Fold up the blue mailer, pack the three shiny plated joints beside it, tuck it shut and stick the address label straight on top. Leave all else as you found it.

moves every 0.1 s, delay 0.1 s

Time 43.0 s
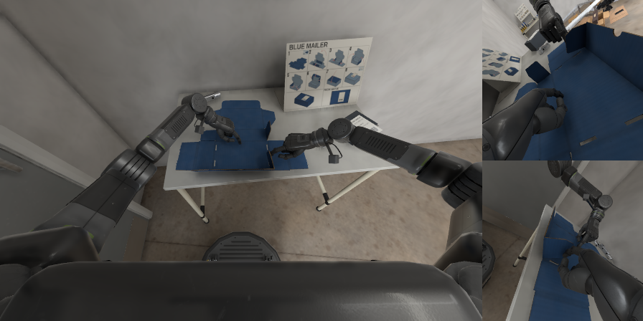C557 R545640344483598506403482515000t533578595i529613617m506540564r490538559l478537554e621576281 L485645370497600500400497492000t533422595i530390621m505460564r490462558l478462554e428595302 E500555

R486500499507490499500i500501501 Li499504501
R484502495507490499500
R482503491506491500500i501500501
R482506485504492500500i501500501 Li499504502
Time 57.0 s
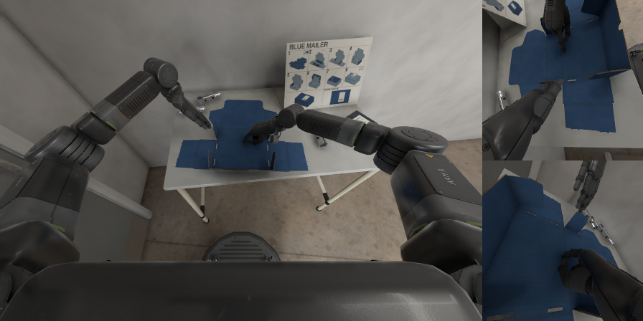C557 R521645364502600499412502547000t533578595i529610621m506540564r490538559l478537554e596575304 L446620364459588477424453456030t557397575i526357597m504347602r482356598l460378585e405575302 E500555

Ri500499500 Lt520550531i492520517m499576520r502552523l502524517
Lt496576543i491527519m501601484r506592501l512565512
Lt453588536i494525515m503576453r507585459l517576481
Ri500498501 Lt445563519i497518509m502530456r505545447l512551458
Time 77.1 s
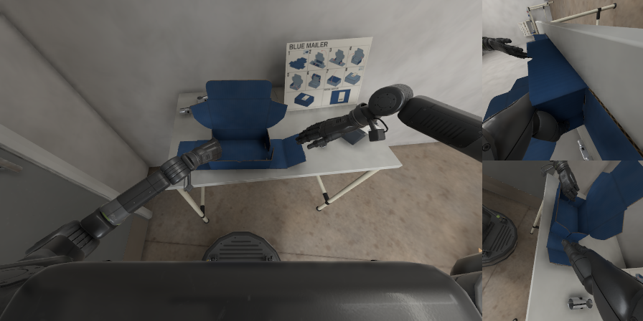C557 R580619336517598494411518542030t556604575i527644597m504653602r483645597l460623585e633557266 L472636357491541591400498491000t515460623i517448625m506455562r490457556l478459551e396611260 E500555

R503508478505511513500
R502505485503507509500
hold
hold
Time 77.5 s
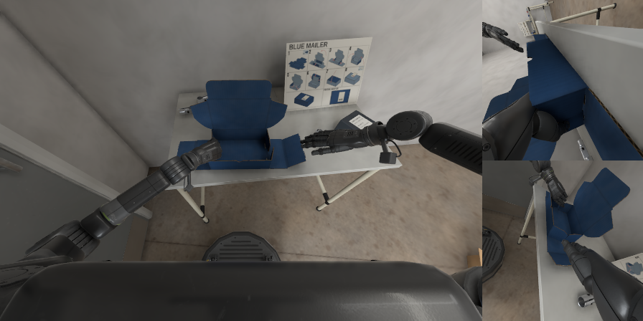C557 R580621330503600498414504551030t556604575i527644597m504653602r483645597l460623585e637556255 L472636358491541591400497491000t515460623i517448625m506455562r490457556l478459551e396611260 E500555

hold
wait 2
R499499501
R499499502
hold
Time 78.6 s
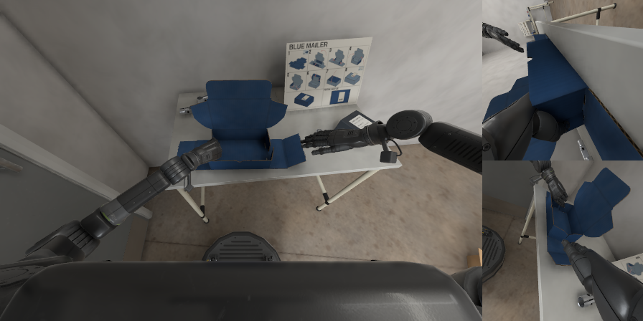C557 R585622334508600497412509546030t556604575i527644597m504653602r483645597l460623585e635557261 L472636358491541591400498491000t515460623i517448625m506455562r490457556l478459551e396611260 E500555

R535515531495485489500
R526528526496487490500e484508534
R514538520498490492500
R498529511499494495500 Lt507480491i504519491
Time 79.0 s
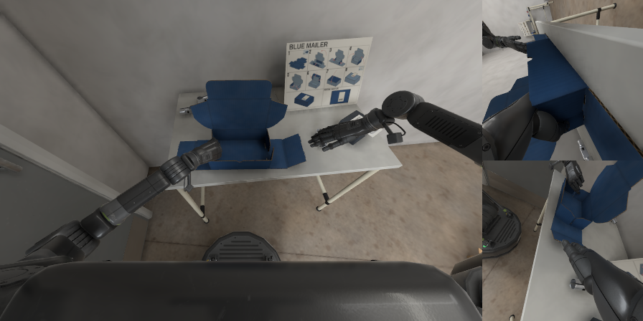C557 R598631345522597493407523527030t556604575i527644597m504653602r483645597l460623585e629562274 L472636357491541591400498491000t515460623i517448625m506455562r490457556l478459551e396611260 E500555

R485511504
R478500500
R477497499
R478489500500500498500
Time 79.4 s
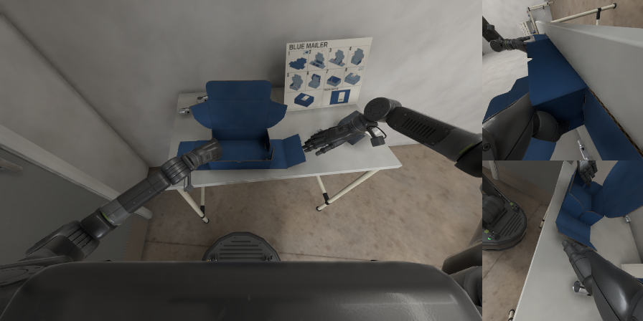C557 R592636347525597494406526524030t556604575i527644597m504653602r483645597l460623585e627563277 L472636357491541591400498491000t516460623i517448625m506455562r490457556l478459551e396611260 E500555

R479478501499500497500
R480472501499500497500
R479471500499500496500
R473472500499500494500e493487513
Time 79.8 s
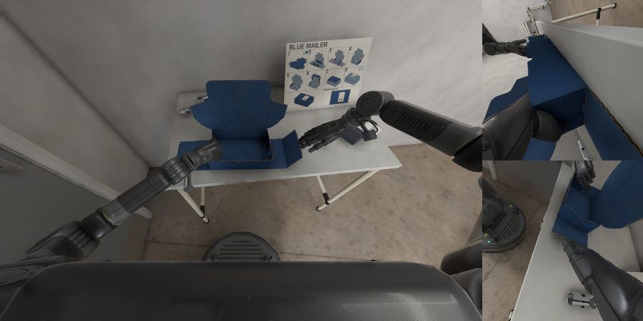C557 R584628346529595493408530524029t556604575i527643598m504653602r483645597l460623585e626560280 L472636358491541591400498491000t515460623i517448625m506455562r490457556l478459551e396611260 E500555

R465472501498500492500i500500499e487486521
R457471501497500489500i500501498e479487529
R450471501496500488500m501501499e472486534
R446480501498500492500i500501500e469489534
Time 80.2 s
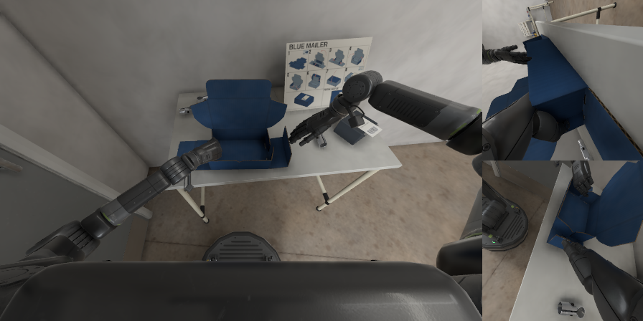C557 R570616346542590490413543523029t556604575i527643597m504651604r483645597l460623585e618554291 L472636358491540591400497491000t515460623i517448625m507455562r490457556l478459551e396611259 E500555

R446492500499500497500m501502498e470496529
R453504499i500499501m500501499e475502522
R466508500i500500499
R499504500i500500499
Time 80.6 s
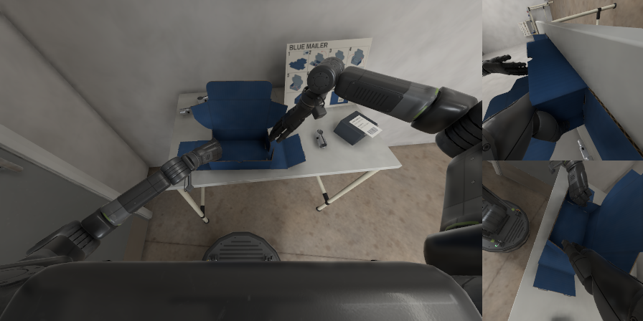C557 R550613346546588488415547522030t556604575i527643597m505653602r483645597l460623585e607554301 L472636357491541591400498491000t516460623i517448625m506455562r490457556l478459551e396612260 E500555

R533495501500500501500i500500499
R552494501501500503500i500500501
R554499499501501504500
R548505494502503507500
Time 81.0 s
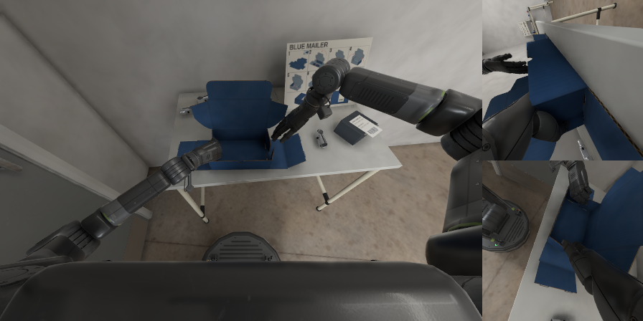C557 R562613347544589489414545523030t556604575i527644596m505653602r483645597l460623585e617554292 L472636357491541591400498491000t516460623i517448625m506455562r490457556l478459551e396611260 E500555

R540509488504506511500
R527510482505509513500
R517510479506510513500
R509509478506511514500
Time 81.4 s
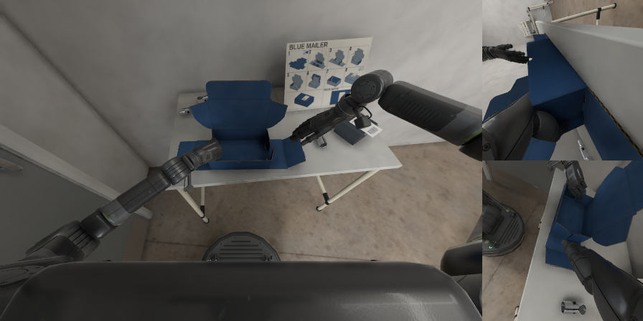C557 R576617341528595491411530533030t556604575i527644597m505653602r483645597l460623585e629557275 L472636357491541591400497491000t516460623i517448625m506455562r490457556l478459551e396611260 E500555

R506508478506511514500
R504508478505511514500
R503508479505510512500
R501505487503507508500
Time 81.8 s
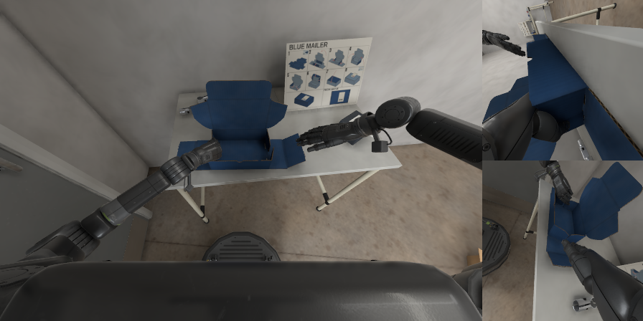C557 R578621331506600498414506550030t556604575i527644597m505653602r483645597l460623585e636557258 L472636358491541591400497491000t516460623i517448625m506455562r490457556l478459551e396611260 E500555

R500501495
Lt505480492i504520491
hold
R501501503499499499500
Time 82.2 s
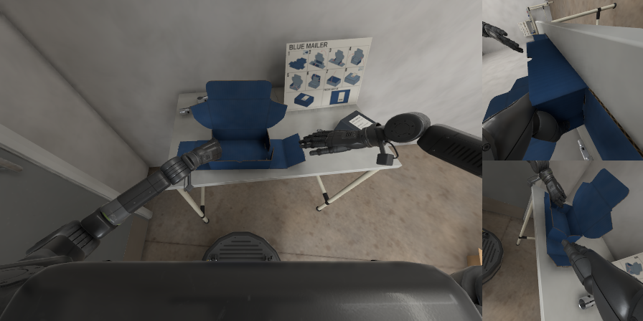C557 R579621330503600499415503553030t556604575i527644597m505653602r483645597l460623585e637556255 L472636358491541591400498491000t516460623i517448625m506455562r490457556l478459551e396611260 E500555

R512508512499494498500
R524516524499490497500e494505520
R530520530498487497500e491506527
R529521530498487497500
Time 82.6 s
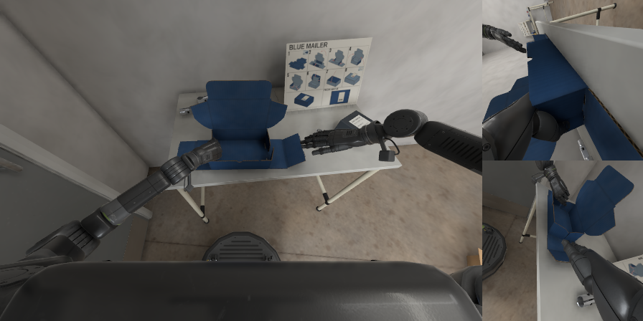C557 R587627337506600497409507542030t556604575i527644597m505653602r483645597l460623585e634558262 L472636358491541591400497491000t515460624i517448625m506455562r490457556l478459551e396611260 E500555

R524526527498487497500
R515532523499487497500
R495532516499491496500
R475529508499495495500
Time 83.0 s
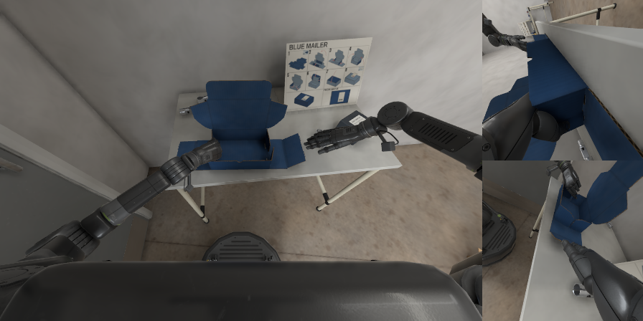C557 R594637346510599496404510527030t556604575i527644597m505653602r483645597l460623585e628565274 L472636357491541591400498491000t515460624i517448625m506455562r490457556l478459551e396611260 E500555

R465519502500498495500
R465506500500499496500
R474491500499500496500
R483479501499500494500
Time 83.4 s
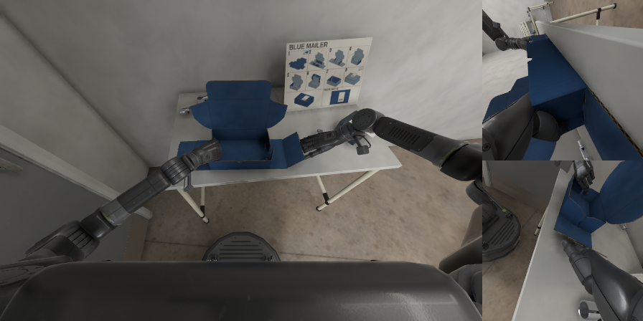C557 R581643346516599495404517524030t556604575i527644597m505653602r483645597l460623585e625566280 L472636357491541591400498491000t515460624i517448625m506455562r490457556l478459551e396611260 E500555

R484471501499500493500i500497503e498484508
R479470500498500493500e495483512
R471475500498500493500i500502497
R464482500498500494500i500501498
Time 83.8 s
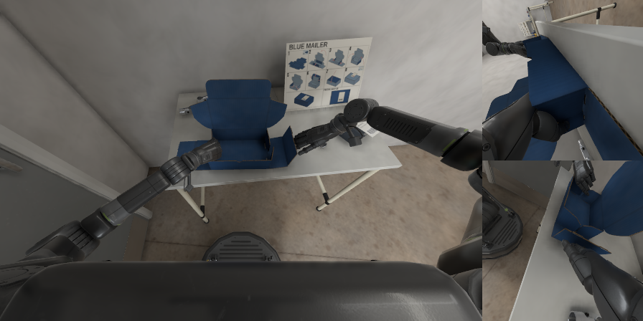C557 R575633347526596493407527524026t556604575i527640601m503649607r483645597l460623585e623561284 L472636358491540591400497491000t515460624i517448625m507455562r490457556l478459551e396611260 E500555

R461487500i500502497
R465490500499499499500i500502498m503507493
R471492499m503508492
R482496500m502507492 L499508500
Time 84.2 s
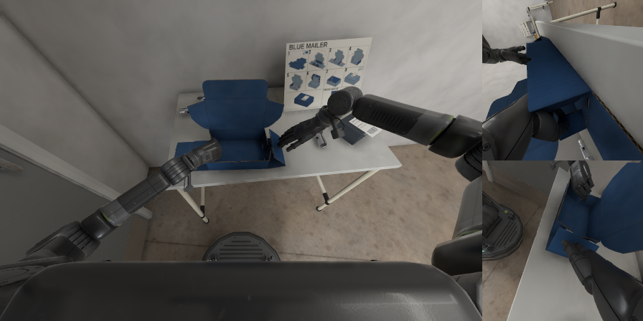C557 R561627346530595492408531524029t556604575i527644596m504652603r483645597l460623585e618560290 L472636357491540591400498491000t515460624i517448625m507455562r490457556l478459551e396612259 E500555

R509503500501500503500m502505493
R535507499502500507500
R547505493502503509500m500501499e527499465
R542499486503507510500m500501499
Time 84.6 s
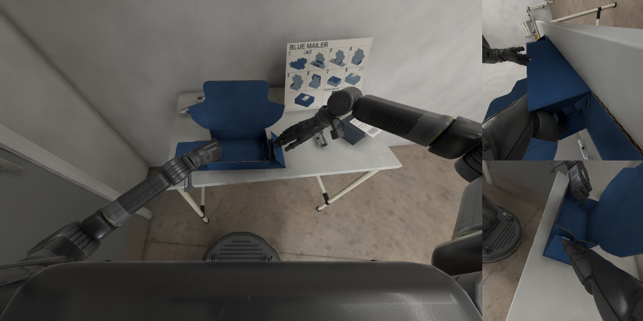C557 R570629345522597494406523526034t556604575i527644596m505660592r483645597l460623585e624560282 L472636357491541591400498491000t515460624i517448625m507455562r490457556l478459551e396612259 E500555

R529492477503512510500m500498504
R516486471503514509500
R508482469503516508500m500495506
R505483470503515507500m500496505
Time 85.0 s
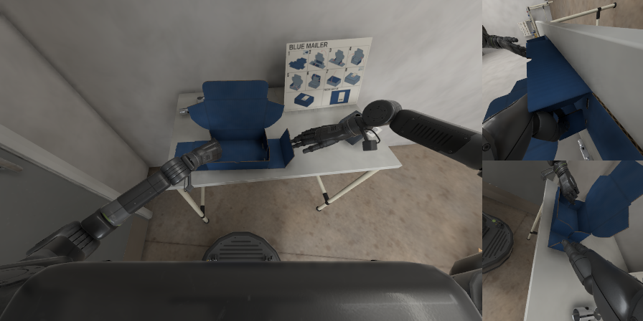C557 R578624335508600496411509544032t556604575i527644596m505657598r483645597l460623585e634557263 L472636357491541591400498491000t515460624i517448625m507455562r490457556l478459551e396612259 E500555

R502489481502510505500m500497504
hold
hold
R499500502
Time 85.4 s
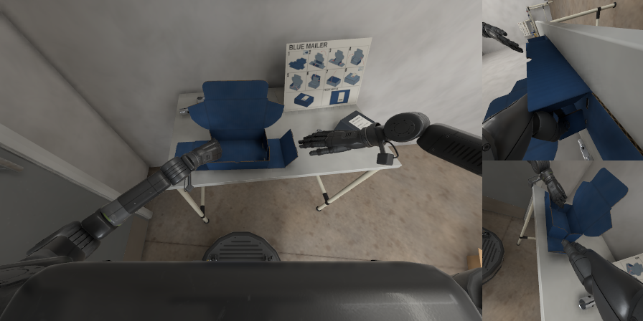C557 R579621330503600498415504552030t556604575i527644596m505654602r483645597l460623585e637556256 L472636358491540591400497491000t515460624i517448625m507455562r490457556l478459551e396612260 E500555

hold
R497499503499499499500
R486501514497496494500
R473504525495493489500 L499507501
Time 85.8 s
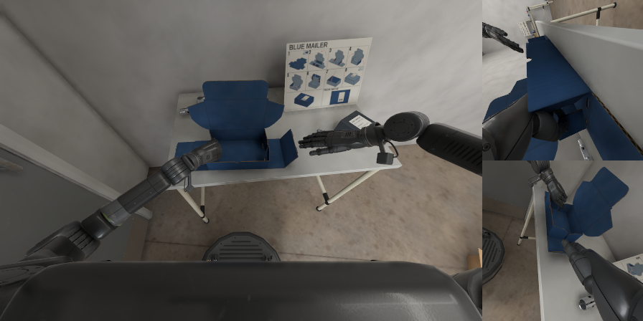C557 R578621330504600497414505551030t556604575i527644596m505654602r483645597l460623585e635556260 L472636358491540591400497491000t515460624i517448625m507455562r490457556l478459551e396612260 E500555

R463509532493492487500 L499504501
R461515531493492487500e466506563 L498502500
R463523527495493489500 L497501500
R466527522497495491500 L495502500
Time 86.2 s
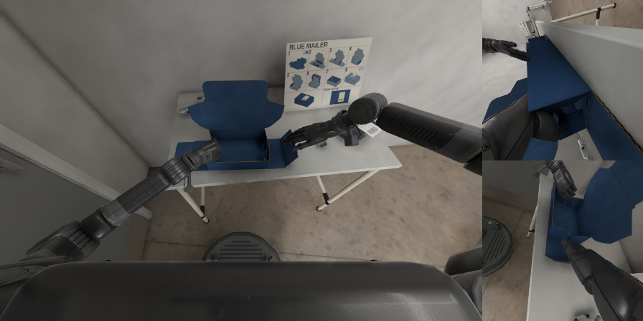C557 R563627343524596489412527538030t556604575i527644596m505654602r483645597l460623585e623560284 L472636357491541591400497491000t516460624i517448625m507455562r490457556l478459551e396611259 E500555

R473521512498497495500 L493502500
R480509503 L492502501
R485502499
R486501498501500500500 L497503500
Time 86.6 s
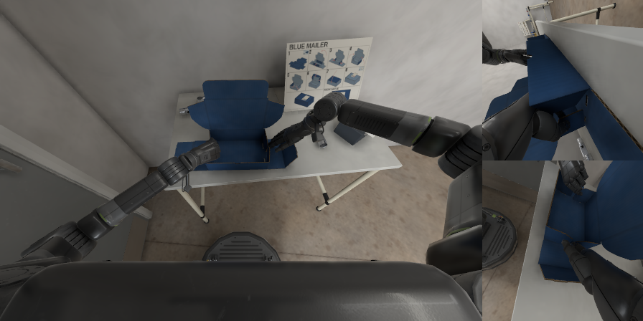C557 R554633346529595487412532536030t556604575i527644596m505654602r483645597l460623585e615563293 L470636357490541591400497491000t516460624i517448625m507455562r490457556l478459551e394610259 E500555

R490500499 L498505500
R496500499 L498507500
L498508500
R503497500 L498509500
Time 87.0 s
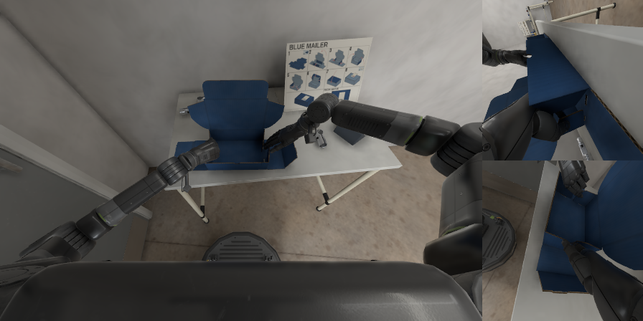C557 R551634346529595488412532536030t556604575i526644596m505654602r483645597l460623585e614563294 L470636357491541591400498491000t516460624i517448625m507455562r490457556l478459551e395610259 E500555

R517487501500498502500
R533476501501497503500
R543471501502496504500e525486474
R546473501502496504500e523487474
